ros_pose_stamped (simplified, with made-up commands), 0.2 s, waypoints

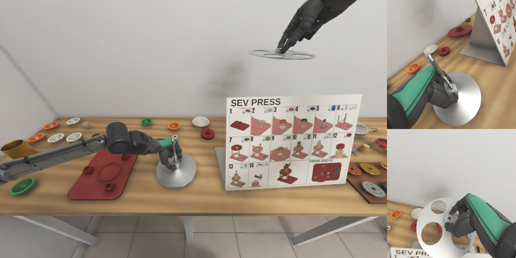R 574 -252 381, 7 37 -92, 98 -20 -1, 10, tips 15 29 124, 15 64 125, 7 45 62, -10 43 56, -22 42 51. L 430 64 38, -17 -29 -94, -86 50 0, 13, tips 15 -28 124, 15 -66 125, 6 -45 63, -10 -42 56, -22 -42 51. Base. Head 0 32. Camera 149 0 436, 77 0 -64, 0 -100 0
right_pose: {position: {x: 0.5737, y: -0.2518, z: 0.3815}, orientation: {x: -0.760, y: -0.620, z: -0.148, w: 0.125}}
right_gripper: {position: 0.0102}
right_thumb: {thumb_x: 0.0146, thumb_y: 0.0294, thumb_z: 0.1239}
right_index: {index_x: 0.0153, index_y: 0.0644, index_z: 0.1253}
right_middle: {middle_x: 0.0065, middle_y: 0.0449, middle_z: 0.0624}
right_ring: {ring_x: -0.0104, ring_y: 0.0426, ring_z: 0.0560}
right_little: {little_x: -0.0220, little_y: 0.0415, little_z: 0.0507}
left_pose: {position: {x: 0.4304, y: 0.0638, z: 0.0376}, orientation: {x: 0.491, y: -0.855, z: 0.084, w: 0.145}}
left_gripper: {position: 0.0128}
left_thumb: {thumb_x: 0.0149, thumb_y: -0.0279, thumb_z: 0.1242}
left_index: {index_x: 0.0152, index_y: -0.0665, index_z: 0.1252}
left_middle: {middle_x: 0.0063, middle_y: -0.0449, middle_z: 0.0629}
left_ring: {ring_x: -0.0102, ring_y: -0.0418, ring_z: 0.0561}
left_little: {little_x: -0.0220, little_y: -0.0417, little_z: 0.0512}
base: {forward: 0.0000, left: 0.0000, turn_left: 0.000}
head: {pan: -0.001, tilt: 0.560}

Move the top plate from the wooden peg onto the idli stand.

right_pose: {position: {x: 0.5531, y: -0.1974, z: 0.3934}, orientation: {x: -0.720, y: -0.666, z: -0.140, w: 0.134}}
right_gripper: {position: 0.0000}
right_thumb: {thumb_x: 0.0160, thumb_y: 0.0394, thumb_z: 0.1211}
right_index: {index_x: 0.0171, index_y: 0.0537, index_z: 0.1224}
right_middle: {middle_x: 0.0065, middle_y: 0.0444, middle_z: 0.0632}
right_ring: {ring_x: -0.0106, ring_y: 0.0429, ring_z: 0.0557}
right_little: {little_x: -0.0213, little_y: 0.0408, little_z: 0.0513}
left_pose: {position: {x: 0.4306, y: 0.0643, z: 0.0427}, orientation: {x: 0.491, y: -0.855, z: 0.084, w: 0.146}}
left_gripper: {position: 0.0166}
left_thumb: {thumb_x: 0.0149, thumb_y: -0.0238, thumb_z: 0.1242}
left_index: {index_x: 0.0152, index_y: -0.0705, index_z: 0.1252}
left_middle: {middle_x: 0.0063, middle_y: -0.0449, middle_z: 0.0639}
left_ring: {ring_x: -0.0104, ring_y: -0.0416, ring_z: 0.0560}
left_little: {little_x: -0.0215, little_y: -0.0413, little_z: 0.0515}
base: {forward: 0.0000, left: 0.0001, turn_left: 0.000}
